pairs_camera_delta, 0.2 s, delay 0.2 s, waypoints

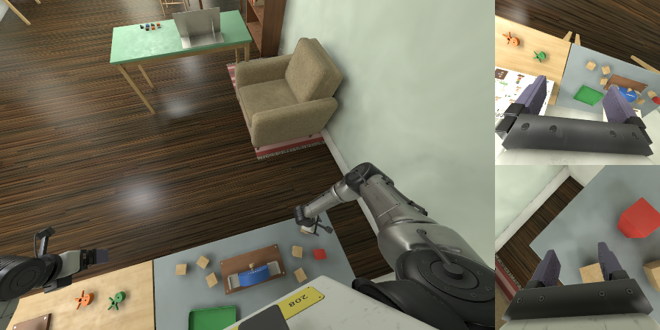R 365 329 876, 62 53 58, -37 85 -38, 64. L -485 297 494, 0 41 91, 92 -36 16, 94. Base. Camera 1008, 0 -41 -91

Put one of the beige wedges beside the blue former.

R: position x=-81 y=-6 z=-4 rotation rx=+0.0 ry=-3.0 rz=-7.7 | L: position x=-1 y=+0 z=+0 rotation rx=+0.0 ry=-0.1 rz=+0.0 | base forward=+0 left=+0 turn_left=+0.0
